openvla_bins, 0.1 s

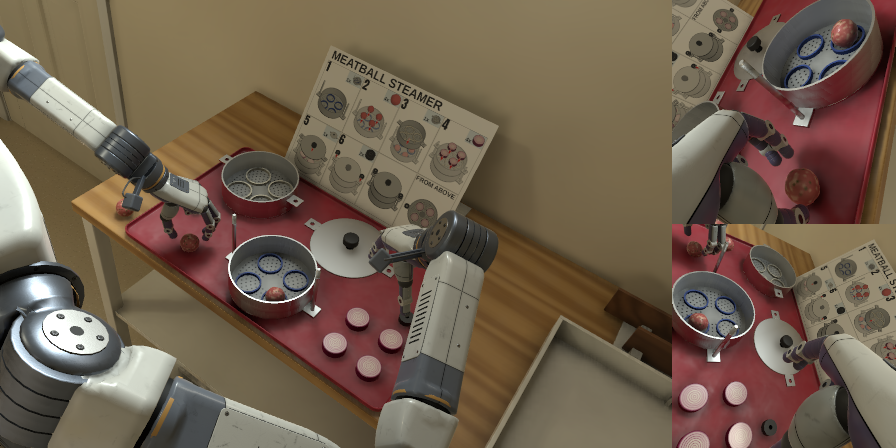R 88 90 977, -12 69 71, -33 -71 63, 96, tips 15 -12 123, 23 106 124, 6 106 125, -10 40 66, -21 39 60. L -291 17 1207, -12 69 71, -98 3 -20, 47, tips 15 -16 124, 24 -78 126, 6 -78 125, -10 -41 66, -22 -39 60. Base. Camera 952, 12 -69 -71

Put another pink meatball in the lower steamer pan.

128 128 128 128 128 128 255 128 128 128 128 128 128 128 128 128 128 128 128 128 128 128 128 131 131 128 128 128 126 128 128 128 128 128 128 128 128 128 128 128 128 128 128 128 128 128 128
